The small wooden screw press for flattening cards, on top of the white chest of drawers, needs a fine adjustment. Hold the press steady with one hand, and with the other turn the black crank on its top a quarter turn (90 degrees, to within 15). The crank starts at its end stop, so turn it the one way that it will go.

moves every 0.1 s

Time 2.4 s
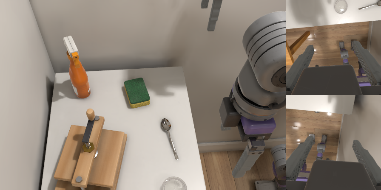C553 R541637415500600500494500600080e644586416 L538627314500600500493500600080e633597324

hold
R495503497500497502500 L495503504500500502500
R486508493500492505496 L488507509500501505493
R475515488501486509500 L479511517501502509500
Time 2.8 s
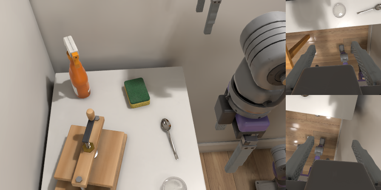C553 R539638413496600500488499599076e643586416 L536629316497600500494500600073e634596324

R464521483501480513497 L470516524501503514495
R457526478500476516500 L463520529501504517500
R454528476500473518496 L459522531501504518495
R452529475501472519500 L457523532501504519500
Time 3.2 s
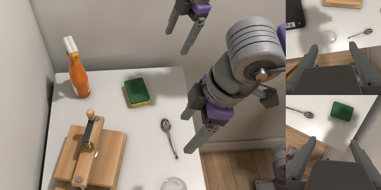C553 R521649404474597496455492589069e640588414 L520637328473596502500498600063e638593328

R451529473501471519497 L457523532501504519494
R452529473501471519500 L457522532501504519500
R452529473500472519497 L457522532501504519495
R453529472500472519500 L457522531501504519500
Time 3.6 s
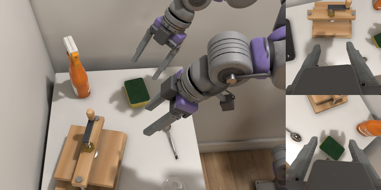C553 R499662392453586481426474562063e631594413 L501647342447585506507497600052e638593331

R455529471500471519500 L456523529501504519496
R459527473500473518500 L459522526501504518500
R464525476500476516496 L463519522501503516500
R471521480500480514500 L470516517501503513500
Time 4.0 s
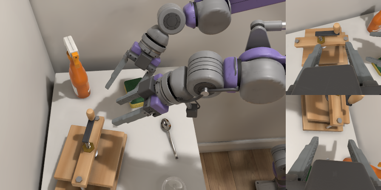C553 R480675379444571458417450526059e618606412 L481658355426566511513499599048e631599334

R478517484500485511500 L476513511500503511497
R485512487500489508500 L482510507500502508500
R491508491500492505500 L488507504501501505500
R496505495500496503500 L494503502
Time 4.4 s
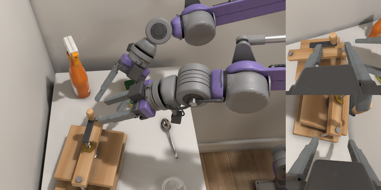C553 R474680374444566450420442513059e611616412 L474662358419558513516500599045e626604336

L498501500500500501500
hold
hold
R499501499500500500497 L499500500
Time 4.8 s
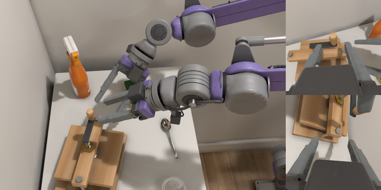C553 R474681374443565450420441513059e610616412 L474662358419557513516500599045e625605336

R494505494500499500497 L493503501
R489511488 L487507502500500500495
R485516485 L482511502
R484517486500501500495 L480513503500500500491
